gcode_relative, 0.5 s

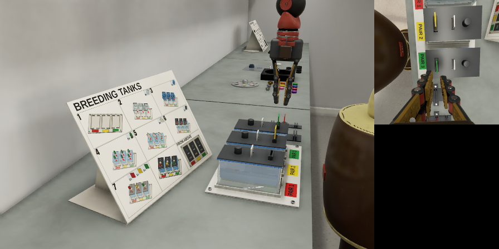R 345 -75 184, 1 3 -100, 100 -1 1, 16. Base. Camera 315 1013 479, 28 -90 -34, -95 -30 -1

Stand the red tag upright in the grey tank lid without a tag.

G91 G1 X-5.1 Y-130.8 Z-26.6 A-0.2 B0.5 C0.0 S16.0
